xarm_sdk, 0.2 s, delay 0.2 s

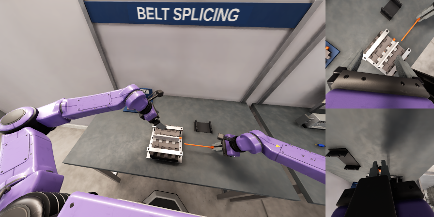R 418 -238 906, 21 37 -91, -97 -1 -23, 12. L 462 80 1045, 24 -41 -88, -86 -51 0, 92. Base. Camera 128 11 1495, 67 10 -73, 15 -99 0
right.set_servo_cartesian([418.1, -237.6, 906.2, -165.6, 20.8, -84.1])
right.set_gripper_position(104)
left.set_servo_cartesian([462.3, 80.1, 1045.0, 179.7, -28.6, -59.2])
left.set_gripper_position(834)
base.move(0.0, 0.0, 0.0)

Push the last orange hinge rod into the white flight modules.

right.set_servo_cartesian([414.2, -219.1, 903.1, -165.7, 20.9, -84.0])
right.set_gripper_position(3)
left.set_servo_cartesian([462.9, 80.6, 1044.7, 179.7, -28.6, -59.2])
base.move(-0.1, 0.0, 0.0)
